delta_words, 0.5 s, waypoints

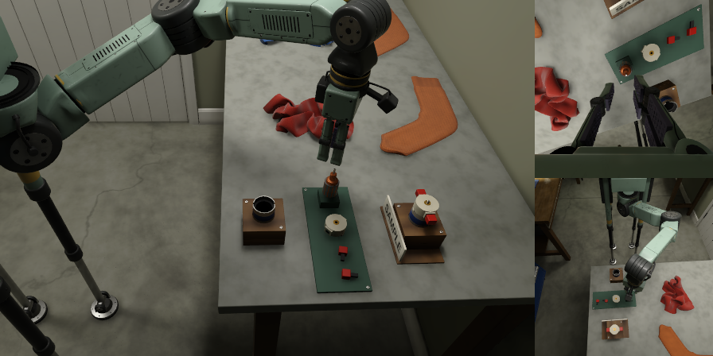R 145 532 583, -1 100 0, -38 -1 -93, 32. Base. Camera 683, 3 73 68, 100 -4 0

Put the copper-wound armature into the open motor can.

R right 8 down 11 near 2 cw 1 tipright 1
